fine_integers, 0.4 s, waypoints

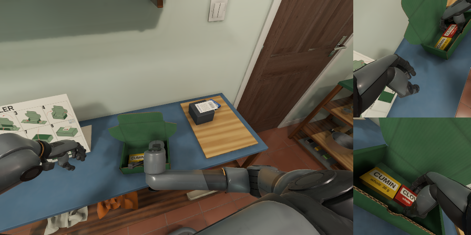R 486 -64 802, 7 -3 -100, 96 -28 7, 47, tips 17 13 124, 26 77 125, 6 76 124, -14 43 57. L 509 237 915, -12 9 -99, -81 57 15, 26, tips 17 -25 124, 25 -68 125, 6 -68 125, -15 -69 121. Base. Camera 124 -29 1448, 63 -25 -73, -37 -93 0
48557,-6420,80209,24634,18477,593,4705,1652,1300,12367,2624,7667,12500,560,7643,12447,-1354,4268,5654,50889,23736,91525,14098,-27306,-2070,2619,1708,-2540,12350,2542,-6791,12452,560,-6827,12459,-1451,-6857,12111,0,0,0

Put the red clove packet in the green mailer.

48539,-6427,80265,24643,18478,605,5169,1684,987,12374,2633,7960,12500,560,7917,12468,-1344,4273,5647,50903,23700,91559,14098,-27307,-2071,2652,1691,-2510,12355,2529,-6788,12483,560,-6855,12458,-1495,-6846,12115,8,0,5
